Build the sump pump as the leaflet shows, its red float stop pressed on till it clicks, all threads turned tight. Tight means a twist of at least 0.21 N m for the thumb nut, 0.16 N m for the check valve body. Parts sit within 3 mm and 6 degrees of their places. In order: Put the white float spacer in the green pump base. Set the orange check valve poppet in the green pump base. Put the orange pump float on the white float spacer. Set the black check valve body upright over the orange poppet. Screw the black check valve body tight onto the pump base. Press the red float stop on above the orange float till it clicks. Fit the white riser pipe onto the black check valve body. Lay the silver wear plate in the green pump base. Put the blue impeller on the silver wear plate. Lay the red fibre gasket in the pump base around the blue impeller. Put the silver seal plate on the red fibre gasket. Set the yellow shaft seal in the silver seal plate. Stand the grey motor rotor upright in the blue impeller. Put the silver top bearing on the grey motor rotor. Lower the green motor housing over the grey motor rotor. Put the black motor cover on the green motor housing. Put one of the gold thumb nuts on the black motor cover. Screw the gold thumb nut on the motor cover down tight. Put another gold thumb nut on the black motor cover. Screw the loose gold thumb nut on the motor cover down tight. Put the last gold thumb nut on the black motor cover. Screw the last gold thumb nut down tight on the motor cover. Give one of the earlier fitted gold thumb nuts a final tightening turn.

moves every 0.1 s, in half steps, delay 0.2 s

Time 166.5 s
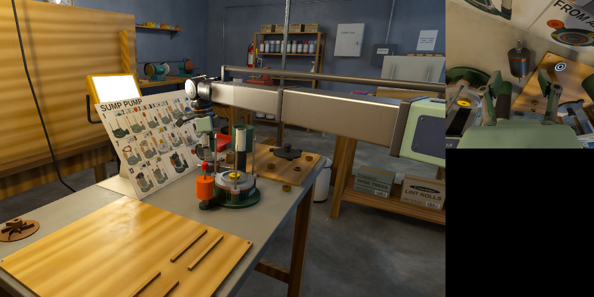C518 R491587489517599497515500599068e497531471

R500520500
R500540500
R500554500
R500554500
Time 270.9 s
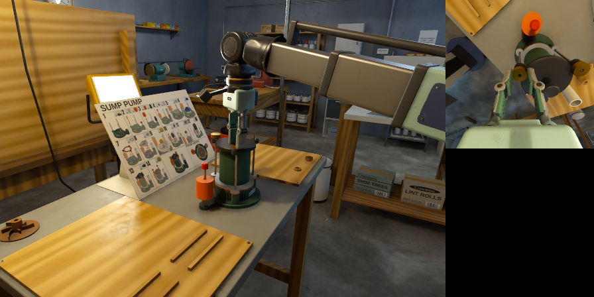C518 R510557429500600500473500596026e528505412

R500500500500642500500
R500500500500642500500
R500500500500642500500
R500500500500642500500
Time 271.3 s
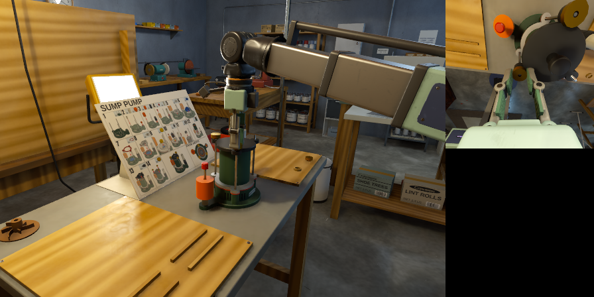C518 R510557429500600500553500585026e528505412

R500500500500642500500
R500500500499642502500
R500500500499642502500
R500500500500642500500
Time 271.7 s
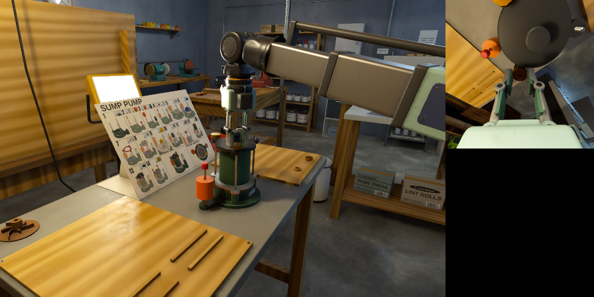C518 R510557429500600500598500517026e527505412

R500500500500642500500
R500500500500642500500
R500500500500642500500
R500500500500642500500
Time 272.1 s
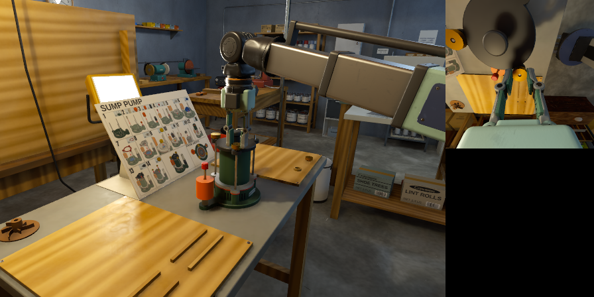C518 R510557429500600500585500447026e527505412

R500500500500642500500
R500500500502642501500
R500500500500642500500
R500498500500618500500
